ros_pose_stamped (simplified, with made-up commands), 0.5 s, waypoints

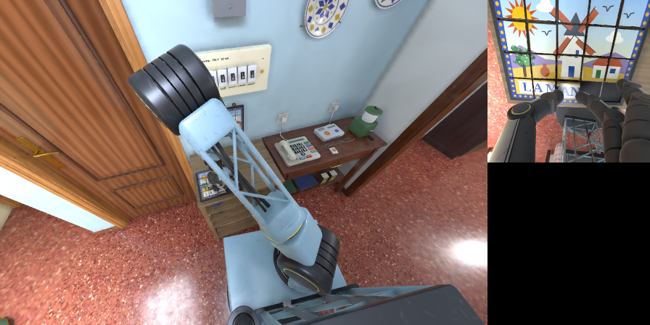R 512 232 49, 0 0 -100, 14 -99 0, 21, tips 0 -22 176, 30 94 176, 0 23 178, -30 94 176. Camera 14 189 893, 61 -12 -78, -19 -98 0
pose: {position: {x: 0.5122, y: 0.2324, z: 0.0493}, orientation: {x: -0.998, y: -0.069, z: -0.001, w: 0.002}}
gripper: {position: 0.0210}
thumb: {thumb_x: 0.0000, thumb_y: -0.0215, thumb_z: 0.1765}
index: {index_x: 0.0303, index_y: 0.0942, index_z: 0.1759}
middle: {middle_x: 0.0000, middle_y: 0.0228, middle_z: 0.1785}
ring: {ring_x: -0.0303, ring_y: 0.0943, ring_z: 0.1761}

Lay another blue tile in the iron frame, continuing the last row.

pose: {position: {x: 0.5117, y: 0.2313, z: 0.0382}, orientation: {x: -0.998, y: -0.070, z: -0.001, w: 0.003}}
gripper: {position: 0.0217}
thumb: {thumb_x: 0.0000, thumb_y: -0.0256, thumb_z: 0.1754}
index: {index_x: 0.0303, index_y: 0.1184, index_z: 0.1623}
middle: {middle_x: 0.0000, middle_y: 0.0238, middle_z: 0.1775}
ring: {ring_x: -0.0303, ring_y: 0.1181, ring_z: 0.1625}
